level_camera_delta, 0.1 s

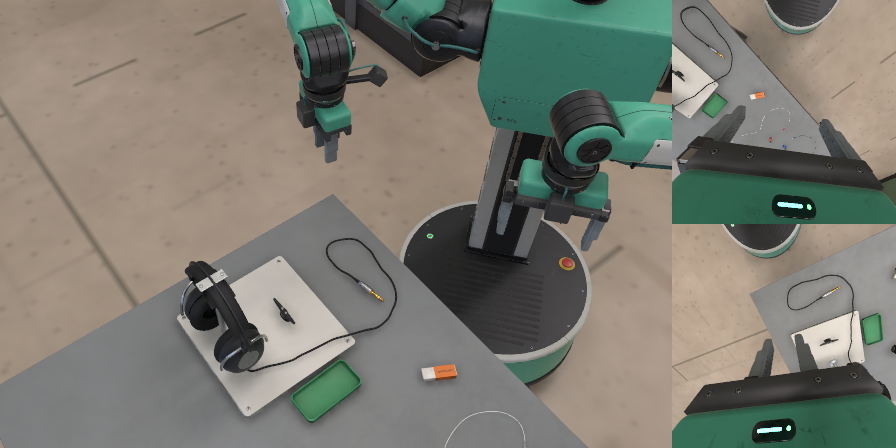R -21 843 846, 0 100 2, 42 1 -91, 32. L 300 773 600, 0 100 0, 97 0 -26, 110. Camera 1112, 0 78 62, 100 0 0

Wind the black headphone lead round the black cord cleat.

R515517476500552500500 L507496500500500500500
